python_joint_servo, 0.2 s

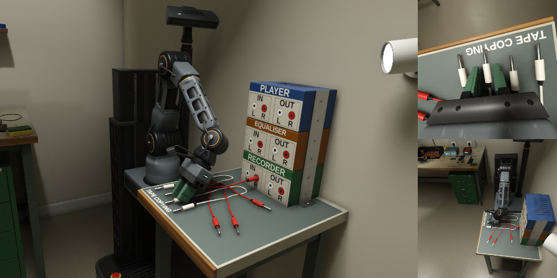R joints 2 9 124 -43 57 120, 407 -117 21, -3 -57 -82, -100 6 0, 24. Torso joints 370. Base. Camera 1090 -531 431, -77 57 -28, 58 81 6
arm.servo_j([0.028, 0.150, 2.172, -0.754, 0.993, 2.090])
arm.gripper.move(0.024)
torso.move(0.370)
base.move(0.000, 0.000, 0.000)

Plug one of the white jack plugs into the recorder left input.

arm.servo_j([0.028, 0.154, 2.173, -0.756, 0.989, 2.094])
arm.gripper.move(0.000)
